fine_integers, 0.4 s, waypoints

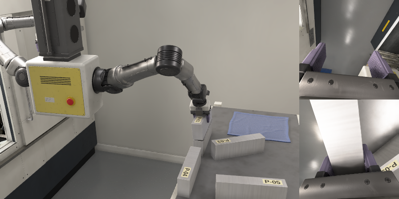R 162 -654 1398, 28 -13 -95, -10 -99 11, 50. L 368 317 1688, 0 0 -100, 0 -100 0, 94. Camera -1297 -765 2082, 90 24 -37, 25 -97 -3
16156,-65392,139839,29840,-1309,4302,4996,36769,31690,168796,-31394,-10,2,9400

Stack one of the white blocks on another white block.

16186,-66315,139688,30849,-1705,4630,7014,36790,31584,168755,-31416,-17,-6,9400
